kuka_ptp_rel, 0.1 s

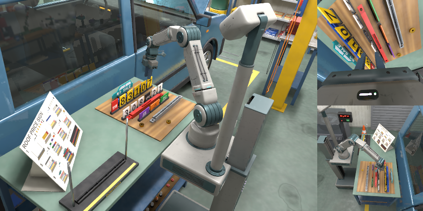R joints 31 36 3 86 4 59 -95, 571 -253 1059, 4 9 -100, -90 43 1, 28. Torso joints 599. Base. Camera -256 1067 1905, 40 -72 -56, -84 -53 9

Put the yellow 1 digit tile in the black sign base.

PTP_REL {A1 0.40, A2 3.98, A3 1.24, A4 -5.27, A5 -1.01, A6 2.03, A7 -4.51}
